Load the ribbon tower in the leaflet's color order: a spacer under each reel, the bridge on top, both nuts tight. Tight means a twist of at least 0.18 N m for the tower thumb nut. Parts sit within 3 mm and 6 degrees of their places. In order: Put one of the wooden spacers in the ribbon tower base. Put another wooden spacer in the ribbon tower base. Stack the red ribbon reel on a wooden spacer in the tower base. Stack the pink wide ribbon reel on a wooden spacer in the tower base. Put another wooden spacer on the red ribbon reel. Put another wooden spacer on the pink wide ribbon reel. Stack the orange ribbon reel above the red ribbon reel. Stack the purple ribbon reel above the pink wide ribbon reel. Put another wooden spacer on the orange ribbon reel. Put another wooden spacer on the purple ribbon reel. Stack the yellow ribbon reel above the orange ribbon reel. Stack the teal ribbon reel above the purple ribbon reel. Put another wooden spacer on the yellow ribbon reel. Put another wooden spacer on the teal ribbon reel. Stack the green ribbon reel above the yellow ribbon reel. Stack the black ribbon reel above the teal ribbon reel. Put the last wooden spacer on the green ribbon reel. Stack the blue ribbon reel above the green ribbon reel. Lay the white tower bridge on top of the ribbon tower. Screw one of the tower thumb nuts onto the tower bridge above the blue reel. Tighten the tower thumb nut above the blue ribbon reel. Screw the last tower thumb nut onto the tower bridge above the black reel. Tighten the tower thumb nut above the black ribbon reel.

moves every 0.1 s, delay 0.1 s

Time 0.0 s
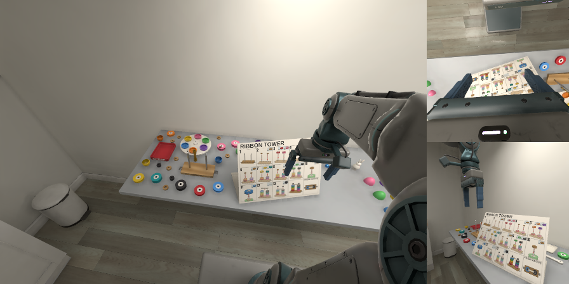C541 R579601329500600501401500513110e542522251

hold
R500497500
R500490500e500491500
R500481500e500482500
R501476500e500476500
R501477500e500477500
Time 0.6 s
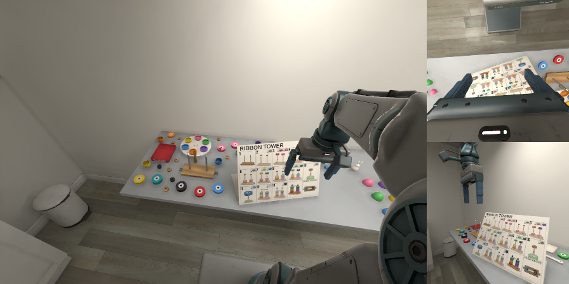C541 R579600329500600501401500513110e542523251

R500481500e500478501
R500490500e500486501
R500497500
hold
hold
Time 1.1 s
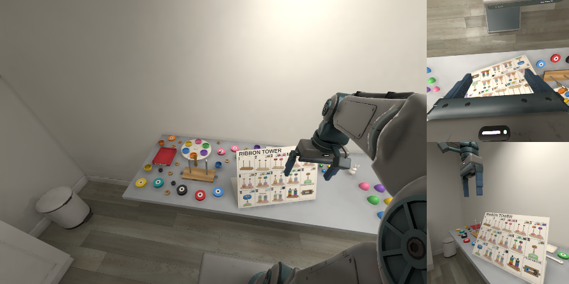C541 R579601329500600501401500513110e542522251

hold
hold
B505500503
B516500509
B531500518
B544501526
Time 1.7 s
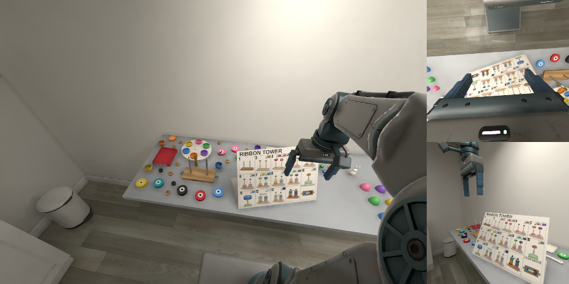C541 R579600329501600501401500513110e542522252

B554502533
R499500501 B562502537
B566502537
B567502537
B564502538
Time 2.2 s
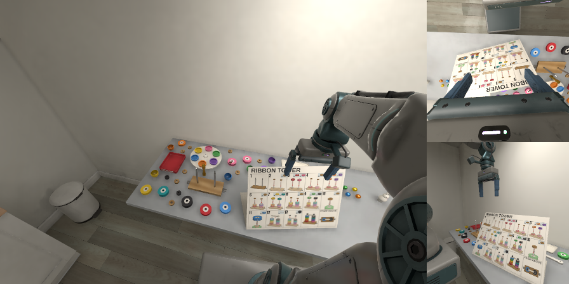C541 R579601329500600501401500513110e542522251

B558502534
B549502528
B537501521
B524501512
hold
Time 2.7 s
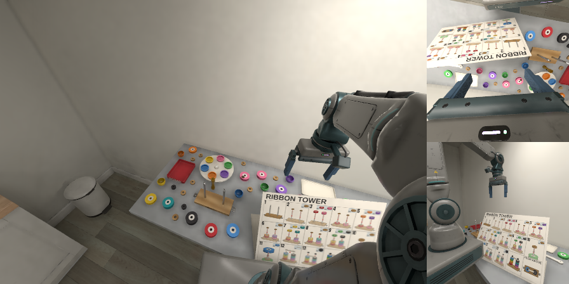C541 R579601329500600501401500513110e542522252

hold
R501500498
hold
hold
hold
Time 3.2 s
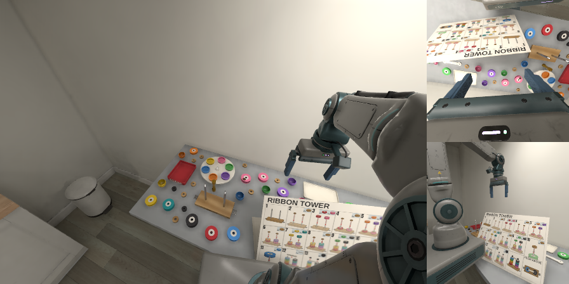C541 R579601329500600501401500513110e542522251

hold
hold
R500500500500500500460
R498499501500500500460
R493499502499500500460
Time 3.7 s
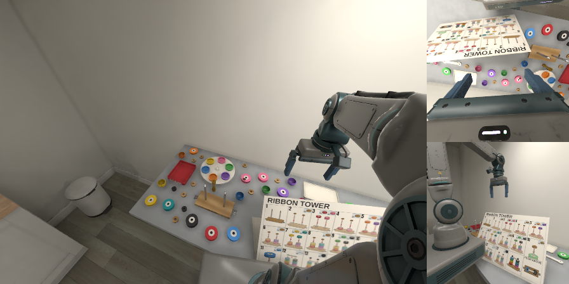C541 R579601329500600501401500513105e542522251

R480503507497500501468
R466509512495500501500
R456514516493499501500
R452518516493499501500
R451520516493500501500
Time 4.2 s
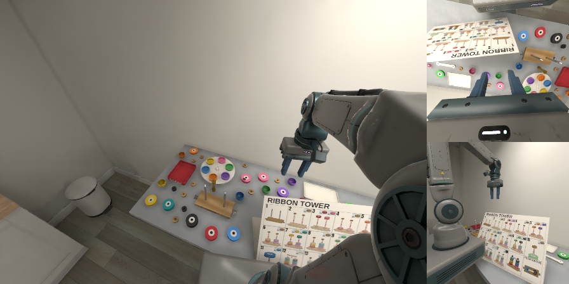C541 R567604333500600495401500513042e543522255

R451521516493500501500
R451522517493500501500
R451523517493499501500
R452524516493499501500
R452525516493500502500
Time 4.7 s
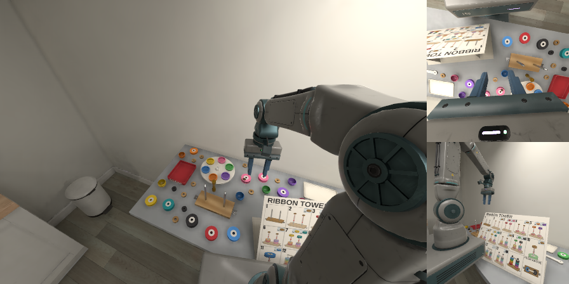C541 R542615341498598482401501512042e548522271

R452525516494500502500
R453526516494500501500
R453527516494500501500
R453528516494500501500
R454528516495499501500
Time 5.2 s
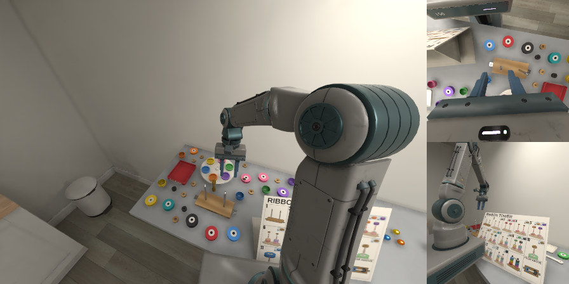C541 R520626349497596471401501512042e548529296

R455529515495499501500
R456530515495500501500
R456532516495500501500
R457533515496500501500
R458534514496500501500
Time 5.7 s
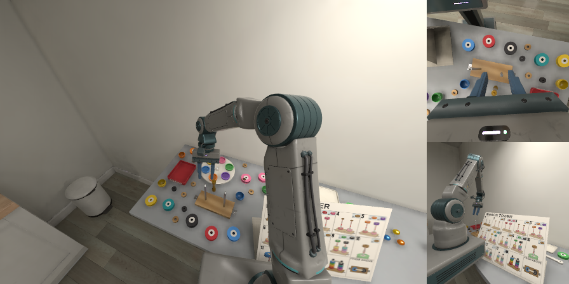C541 R495643357496592461401501511042e540544318

R460536514497500501500
R461538514497500501500
R464541513498500501500e477543527
R467543512
R474544510
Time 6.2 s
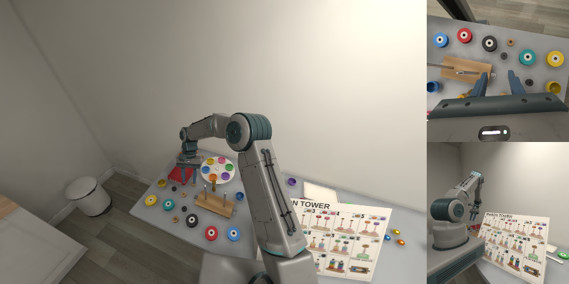C541 R476659363496589455401501511042e527564334

R481541507
R490533504
R496523503
R499512502
hold
